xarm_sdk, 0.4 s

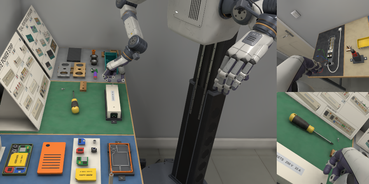R 266 -276 70, 4 7 -100, 86 -52 0, 16, tips 17 24 106, 17 67 108, 6 43 74, -10 40 66, -21 40 59. L 428 455 466, 0 0 -100, -100 0 0, 96, tips 15 12 123, 21 -106 124, 4 -106 125, -13 -107 122, -28 -104 102. Base. Camera 1131 881 846, -58 -65 -49, -78 62 10
right.set_servo_cartesian([266.2, -275.5, 69.9, 179.9, -4.9, 58.9])
right.set_gripper_position(142)
right.move_thumb(16.8, 24.1, 106.2)
right.move_index(17.3, 67.0, 107.5)
right.move_middle(6.0, 43.4, 73.9)
right.move_ring(-9.7, 40.3, 65.8)
right.move_little(-20.9, 39.5, 59.2)
left.set_servo_cartesian([428.1, 454.7, 466.3, -180.0, 0.0, -90.1])
left.set_gripper_position(850)
left.move_thumb(15.0, 12.0, 123.1)
left.move_index(21.1, -105.6, 124.2)
left.move_middle(4.0, -106.2, 125.3)
left.move_ring(-12.6, -106.9, 121.5)
left.move_little(-28.2, -104.4, 102.2)
base.move(0.0, 0.0, 0.0)

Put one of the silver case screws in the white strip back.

right.set_servo_cartesian([209.0, -353.1, 64.7, 179.7, -8.9, 59.4])
right.set_gripper_position(123)
right.move_thumb(17.2, 26.8, 106.4)
right.move_index(17.4, 64.2, 107.7)
right.move_middle(6.0, 43.4, 74.0)
right.move_ring(-9.7, 40.3, 65.7)
right.move_little(-20.7, 39.5, 59.3)
left.set_servo_cartesian([428.4, 455.0, 466.1, -180.0, 0.0, -90.1])
base.move(0.1, 0.2, 0.0)
